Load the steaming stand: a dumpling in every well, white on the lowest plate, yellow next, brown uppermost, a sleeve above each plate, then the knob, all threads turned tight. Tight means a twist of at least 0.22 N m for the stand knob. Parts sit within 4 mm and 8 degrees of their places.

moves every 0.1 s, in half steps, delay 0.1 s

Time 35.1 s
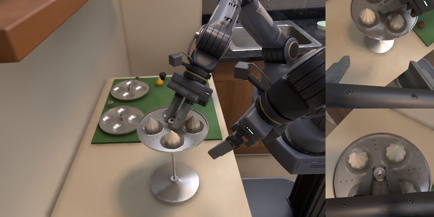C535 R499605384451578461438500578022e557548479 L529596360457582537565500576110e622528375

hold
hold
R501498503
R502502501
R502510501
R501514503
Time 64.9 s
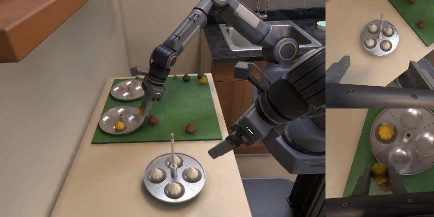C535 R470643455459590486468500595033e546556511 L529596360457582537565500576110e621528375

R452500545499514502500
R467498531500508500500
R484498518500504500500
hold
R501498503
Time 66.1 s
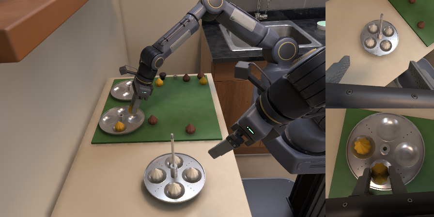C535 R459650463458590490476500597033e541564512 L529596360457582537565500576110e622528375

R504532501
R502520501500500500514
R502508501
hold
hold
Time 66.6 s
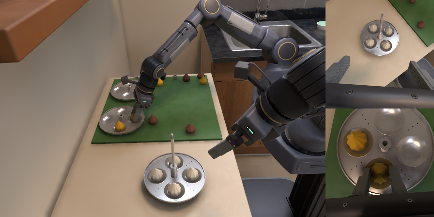C535 R460657463458590490476500597033e540567511 L529596360457582537565500576110e622528375

hold
hold
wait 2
R501480503
R504458506
R522436518499502502500
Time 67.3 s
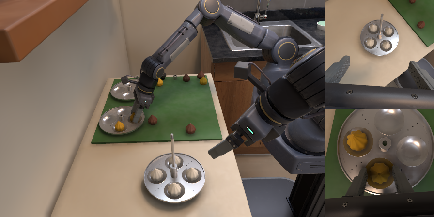C535 R460656464458590490476500597047e540566511 L529596360457582537565500576110e622528375

R542430533500504500503e542448539
R562450554500506500500
R577480567500508500500
R582496571500510500500
R584498572500510500500
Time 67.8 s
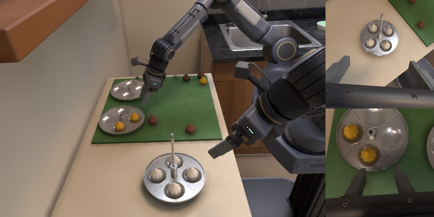C535 R472643474457590492480500598050e552552520 L529596360457582537565500576110e621527375

R586500572499510497500
R586502572499510497500
R584502572500510500500
R585500574500510500500
R584500572500508500500
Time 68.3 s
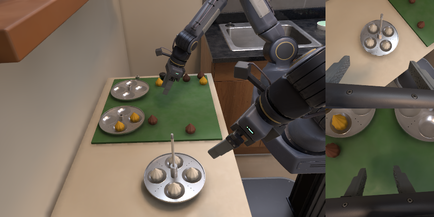C535 R496643496456590496490500600050e574538530 L529596360457582537565500576110e621527374

R586502572501510498500
R584502570501510498500
R582500571500508500500
R582500571500508500500
R584500572501510498500
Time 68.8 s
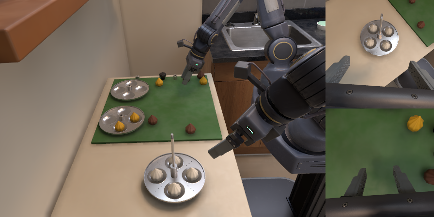C535 R516643513456590499498500600050e591533533 L529596360457582537565500576110e621527374

R584502570501510498500
R579502566500510500500
R563500552
R543498535500504500500
R520498517
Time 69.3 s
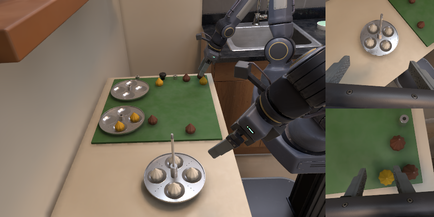C535 R537644531456590502506501600050e610529531 L529596360457582537565500576110e621527374

R506500506
R501500503
hold
hold
hold
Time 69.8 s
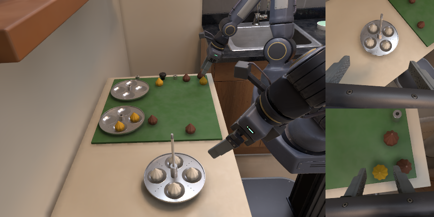C535 R539644533456590503507500600050e612528530 L529596360457582537565500576110e621527374

hold
R501500498
hold
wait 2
R503514499
R503526499
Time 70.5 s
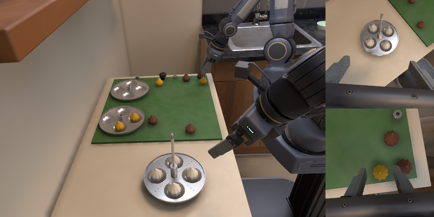C535 R539644533456590503507500600050e610529531 L529596360457582537565500576110e621527374

R500532500502502501500
R502530501
R504526499501500498500
R504520499e481508513
R501516498501500503500e489512522
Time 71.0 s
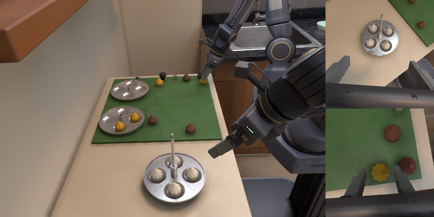C535 R540652533457590503507500600050e602530533 L529596360457582537565500576110e621527374

R502518501e489514526
R500516500499500502493e489514528
R500516500
R499514502
R500510500
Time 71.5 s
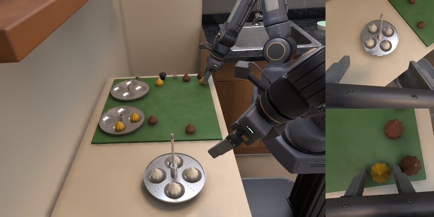C535 R540657533456590503507500600043e598534541 L529596360457582537565500576110e621527374

R500504500
hold
R502498501500500500488
hold
hold
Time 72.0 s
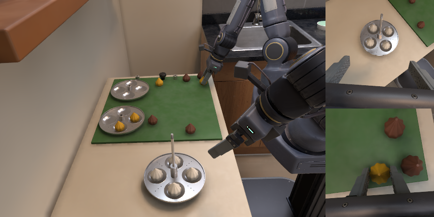C535 R540658533456590503507500600036e598535541 L529596360457582537565500576110e621527374

R503490499
R503476499
R501472498
R497476497e509480461
R494480498e504486468
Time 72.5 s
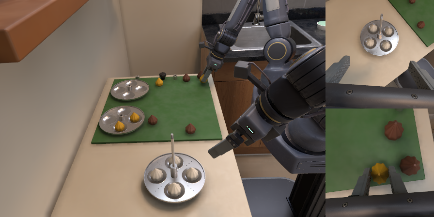C535 R540654532456590503507500600033e600532536 L529596360457582537565500576110e621527374

R492480499502500501500e511490480
R495480496e516494490
R497482495e518496495
R496482494498498499500e519498500
R495482496
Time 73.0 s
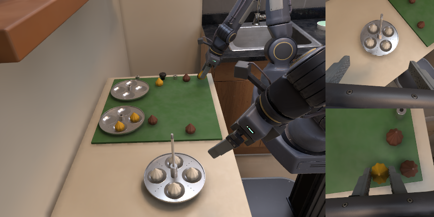C535 R538649531456590504507499600032e605529531 L529596360457582537565500576110e621528374

R495482496
R492482493
R465482478500496500500
R431482459500492500500
R412488448500488500500
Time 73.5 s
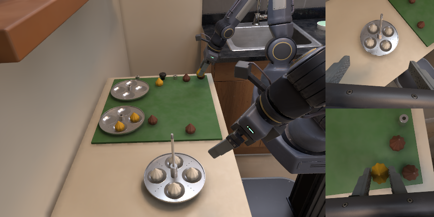C535 R534644529456590503506500600032e606529531 L529596360456582537565500576110e621528374

R412496448500488500500
R410498447499488502500
R412498448499490502500
R412498448499490502500
R414498449500488500500
